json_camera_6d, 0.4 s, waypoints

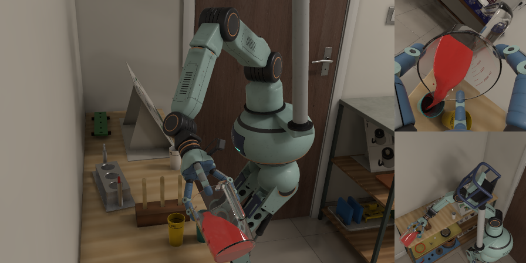R 38 172 965, 35 73 -59, -89 6 -45, 110, tips 0 -64 147, 54 31 147, -55 32 147. Base. Camera 697, 3 -91 -41
{"arm": {"position": [0.038, 0.172, 0.965], "rotation": [0.290, -0.680, -0.674, -0.892, 0.064, -0.448], "gripper": 0.110, "thumb": [0.000, -0.064, 0.147], "index": [0.054, 0.031, 0.147], "middle": [-0.055, 0.032, 0.147]}, "base": [0.000, 0.000, 0.000]}

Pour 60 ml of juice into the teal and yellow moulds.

{"arm": {"position": [0.038, 0.170, 0.966], "rotation": [0.284, -0.694, -0.662, -0.893, 0.061, -0.447], "gripper": 0.096, "thumb": [0.000, -0.034, 0.146], "index": [0.016, 0.006, 0.140], "middle": [-0.015, 0.009, 0.141]}, "base": [0.000, 0.000, 0.000]}
